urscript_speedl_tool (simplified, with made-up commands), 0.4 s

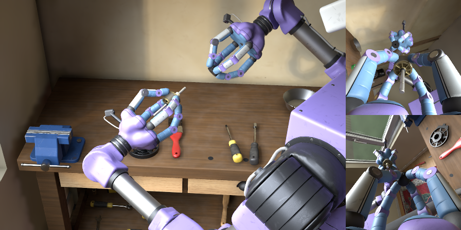R 132 726 1254, -74 53 -43, 64 74 -19, 24, tips 0 -21 177, 22 0 177, 0 22 177, -22 0 177. L -5 759 1127, 70 -34 63, -59 -77 24, 37, tips 0 28 177, 29 0 178, 0 -29 178, -27 0 177. Camera 1066, 0 58 81, 100 0 0

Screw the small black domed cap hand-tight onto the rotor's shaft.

right: speedl(in_tool([-0.080, -0.053, 0.139, 0.20, -0.41, -0.30]), a=5)
right: rq_move(243)
right: set_thumb([0.000, 0.000, 0.000])
right: set_index([0.000, 0.000, 0.000])
right: set_middle([0.000, 0.000, 0.000])
right: set_ring([0.000, 0.000, 0.000])
left: speedl(in_tool([0.000, 0.000, 0.000, 0.00, 0.00, 0.00]), a=5)
left: rq_move(226)
left: set_thumb([0.000, 0.000, 0.000])
left: set_index([0.000, 0.000, 0.000])
left: set_middle([0.000, 0.000, 0.000])
left: set_ring([0.000, 0.000, 0.000])
